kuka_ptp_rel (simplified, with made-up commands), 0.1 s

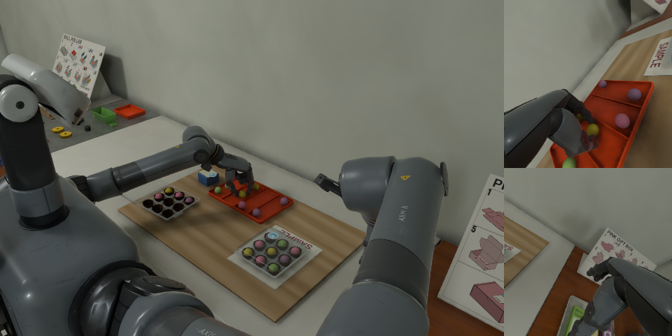R joints 55 118 -42 117 -82 61 -146, 481 -326 242, -1 0 -100, 99 -13 -1, 96, tips 17 -13 122, 29 106 123, 6 107 125, -18 107 121. L joints 29 47 -21 97 55 -61 3, 666 254 35, 10 -7 -99, -89 44 -12, 9, tips 16 -28 124, 25 -63 126, 6 -44 75, -13 -40 67. Torso joints 536. Camera -87 -590 750, 60 63 -49, 72 -69 -1

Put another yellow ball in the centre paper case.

L: GRIP(5.3)
L: SET_thumb({thumb_x 0.9, thumb_y -1.2, thumb_z -0.8})
L: SET_index({index_x 0.6, index_y 1.7, index_z -0.8})
L: SET_middle({middle_x 0.0, middle_y 0.0, middle_z -1.1})
L: SET_ring({ring_x 0.0, ring_y 0.0, ring_z -1.1})
